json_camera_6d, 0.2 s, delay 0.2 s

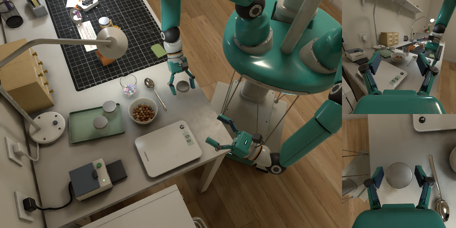R 52 -103 1116, 23 88 41, -92 33 -20, 74. L 143 47 893, -86 -50 6, 47 -77 43, 84. Camera 1720, 1 -49 -87
{"right": {"position": [0.052, -0.103, 1.116], "rotation": [0.314, 0.336, -0.888, -0.921, 0.334, -0.199], "gripper": 0.074}, "left": {"position": [0.143, 0.047, 0.893], "rotation": [0.163, -0.400, -0.902, 0.475, -0.769, 0.427], "gripper": 0.084}}

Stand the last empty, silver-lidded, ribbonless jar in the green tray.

{"right": {"position": [0.051, -0.103, 1.115], "rotation": [0.312, 0.336, -0.889, -0.922, 0.335, -0.197], "gripper": 0.023}, "left": {"position": [0.143, 0.047, 0.893], "rotation": [0.163, -0.400, -0.902, 0.475, -0.769, 0.427], "gripper": 0.084}}
